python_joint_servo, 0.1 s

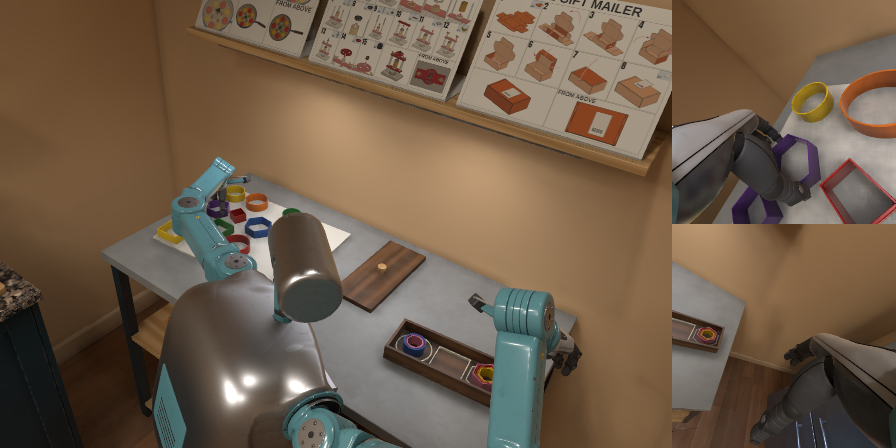R joints 145 63 -67 97 95 -116 35, 436 -363 390, 0 0 -100, 100 0 0, 96, tips 15 -12 123, 21 106 124, 4 106 125. L joints 105 102 -92 53 64 -62 51, 253 875 37, 0 0 -100, 4 -100 0, 46, tips 15 -5 125, 15 -88 125, 7 -44 69. Torso joints 168. Base. Camera -190 -759 1110, 40 72 -56, 89 -45 6
right.servo_j([2.536, 1.106, -1.169, 1.694, 1.658, -2.016, 0.613])
right.gripper.move(0.096)
right.move_thumb(0.015, -0.012, 0.123)
right.move_index(0.021, 0.106, 0.124)
right.move_middle(0.004, 0.106, 0.125)
left.servo_j([1.827, 1.776, -1.614, 0.922, 1.118, -1.081, 0.886])
left.gripper.move(0.046)
left.move_thumb(0.015, -0.005, 0.125)
left.move_index(0.015, -0.088, 0.125)
left.move_middle(0.007, -0.044, 0.069)
torso.move(0.168)
base.move(0.000, 0.000, 0.000)

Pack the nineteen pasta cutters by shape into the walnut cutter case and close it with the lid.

left.servo_j([1.829, 1.777, -1.593, 0.924, 1.108, -1.097, 0.878])
left.gripper.move(0.031)
left.move_thumb(0.015, -0.015, 0.125)
left.move_index(0.015, -0.077, 0.125)
left.move_middle(0.007, -0.044, 0.066)
